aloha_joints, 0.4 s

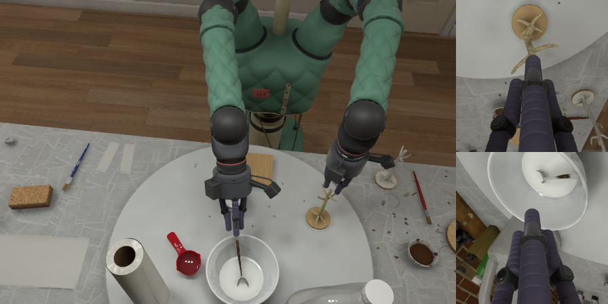R joints -9 50 23 31 -20 48 89, 830 -79 187, 52 13 -85, -82 -21 -53, 19. L joints -7 47 11 47 -20 79 -48, 687 153 184, -1 0 -100, -86 -50 1, 22. Torso joints 139. Camera 1191 -59 966, -59 -6 -81, -12 99 1
[-0.127, 0.814, 0.197, 0.821, -0.355, 1.372, -0.835, 0.21, -0.164, 0.871, 0.394, 0.545, -0.348, 0.836, 1.554, 0.19, 0.139]

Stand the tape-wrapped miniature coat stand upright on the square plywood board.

[-0.109, 0.808, 0.234, 0.856, -0.356, 1.296, -0.830, 0.07, -0.109, 0.579, 0.485, 0.760, -0.328, 0.939, 1.500, 0.19, 0.139]
